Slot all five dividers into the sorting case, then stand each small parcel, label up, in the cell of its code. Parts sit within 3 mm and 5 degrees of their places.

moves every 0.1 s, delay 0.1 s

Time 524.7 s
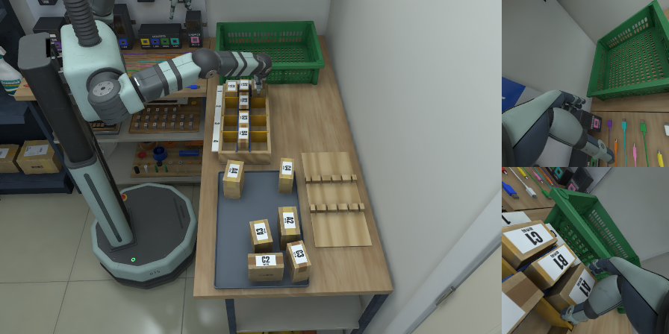C550 R514751568502600500500500600067t513499605i520578605m505579605r492536547e469675496 L432706629500600500432500426081t513510603i518411604m503411605r489410602e399614560

Rt500499500i500501500m500501500
Ri500501500m500501500
Rt500497500i500503500m500503500
Rt500494499i500508500m500508500r500499502
Rt500493499m500508500r500499504
Ri500505499r500500505
Rr500499505
Rr500499505
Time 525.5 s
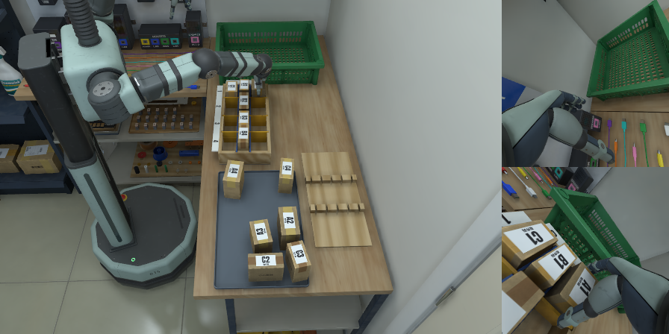C550 R514751568501600500501500600081t513491604i520587605m505588605r492535551e469675496 L432706629500600500432500426081t513510603i518411604m503411605r489410602e399614560

hold
Ri500503499
R499498499
R499491499
R498483499
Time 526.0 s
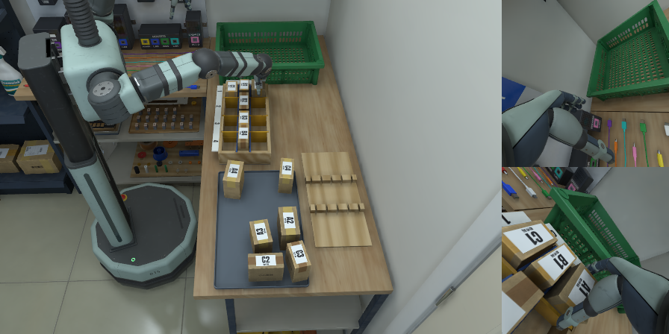C550 R514750568501600500501500600081t513490604i520587605m505588605r492534555e469674496 L432706629500600500432500426081t513510603i518411604m503411605r489410602e399614560

R498471498
R499465496500501500500
R499471488500506500500
R498484476500511500500
R499493459500519500500e499462471
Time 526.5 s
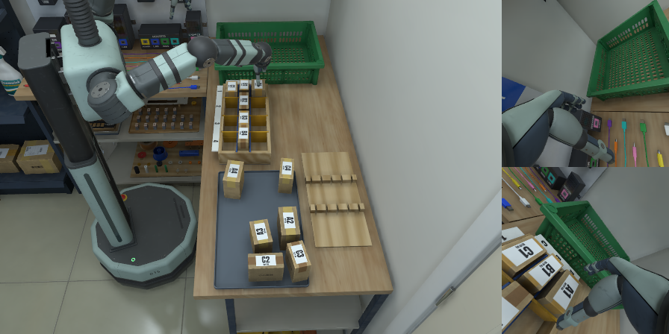C550 R514738565502600500506500600081t513490604i520587605m505588605r492534555e468663494 L432706629500600500432500426081t513510603i518411604m503411605r489410602e399614560

R499497444500526500500e499460463
R498498435500531500500e496462460
R498499433500532500500
R498500433499533500500
R498500433499533501500
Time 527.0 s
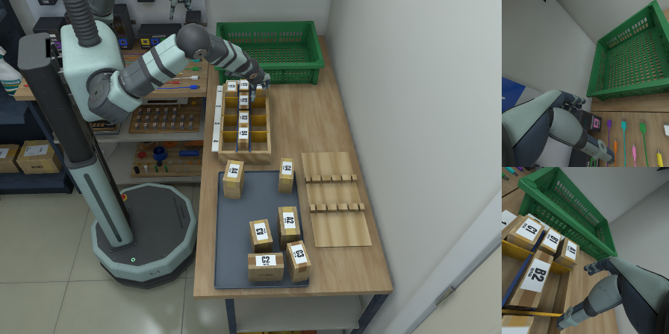C550 R514737532502600500558499581081t513490604i520587605m505588605r492534555e465640472 L432706629500600500432500426081t513510603i518411604m503411605r489410602e399614560

R498500433500532501500
R499500433500532500500
R499500433499533500500
R499499433499533500500
R499499434500532500500
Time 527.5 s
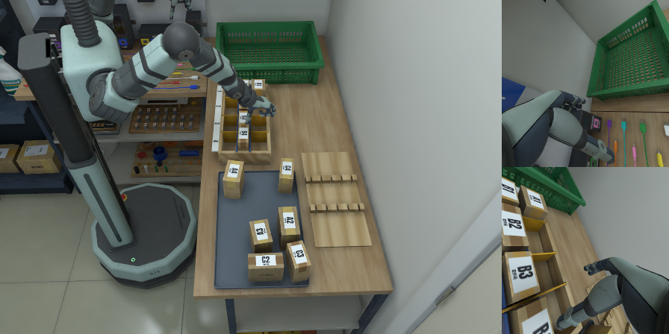C550 R514737498501600500594500535081t513490604i520587605m505588605r492534555e460632458 L432706629500600500432500426081t513510603i518411604m503411605r489410602e399614560

R499499434500532500500
R499500435500533500500
R499499434499533500500e496499484
R498499434499533500500
R498499434500533500500
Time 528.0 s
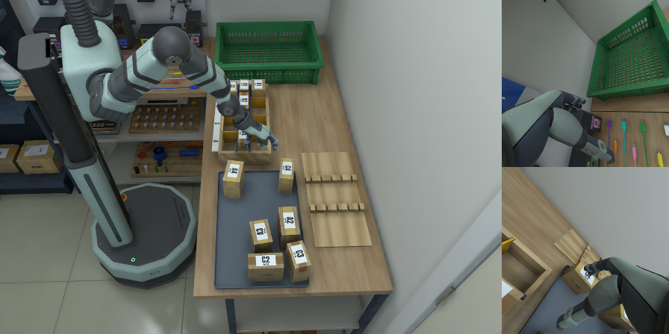C550 R513737463500600500597500477081t513490604i520587605m505588605r492534555e457630448 L432706629500600500432500426081t513510603i518411604m503411605r489410602e399614560

R499500434500533500500
R499499434500533500500
R499499434499532500500
R499499434499532500500
R499500434499533500500
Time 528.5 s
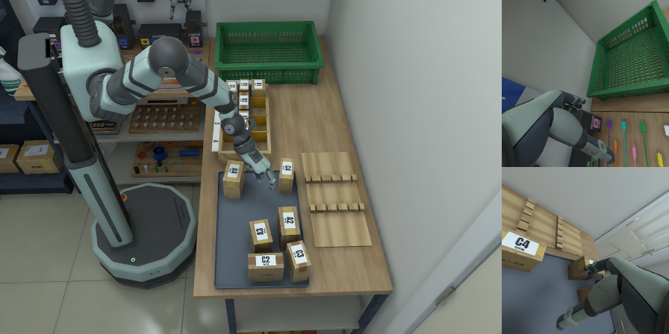C550 R513737429500600500568500427081t513490604i520587605m505588605r492534555e457633440 L432706629500600500432500426081t513510603i518411604m503411605r489410602e399614560

R499502435500533499500
R499510438500531499500
R498519445500527500500
R498522459499520500500
R499519475499513500500
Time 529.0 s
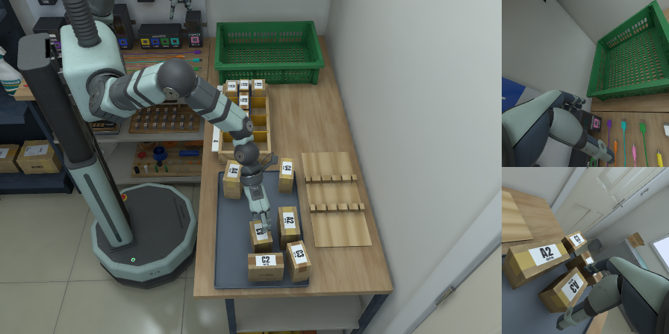C550 R513744399500600501524501403081t513490604i520587605m505588605r492534555e462644433 L432706629500600500432500426081t513510603i518411604m503411605r489410602e399614560

R499510489499506499500
hold
hold
R498499501500500500500
hold
